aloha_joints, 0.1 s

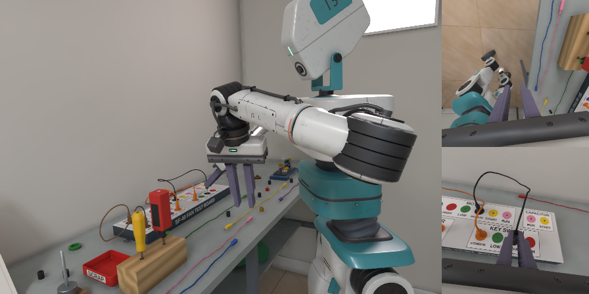R joints 82 77 -103 134 28 -81 101, 456 -398 937, 60 -38 -71, -53 -85 0, 11. L joints 100 65 -81 119 117 -93 127, 347 214 1069, -11 -27 -96, 93 -37 0, 24. Torso joints 390. Base. Camera 403 911 1324, -1 -99 -17, -100 2 -6
[1.743, 1.137, -1.418, 2.083, 2.035, -1.630, 2.210, 0.19, 1.426, 1.352, -1.804, 2.340, 0.483, -1.411, 1.756, 0.09, 0.390, 0.000, 0.000, 0.000]

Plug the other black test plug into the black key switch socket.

[1.743, 1.136, -1.418, 2.083, 2.035, -1.630, 2.210, 0.19, 1.427, 1.352, -1.804, 2.340, 0.483, -1.411, 1.755, 0.00, 0.390, 0.000, 0.000, 0.000]
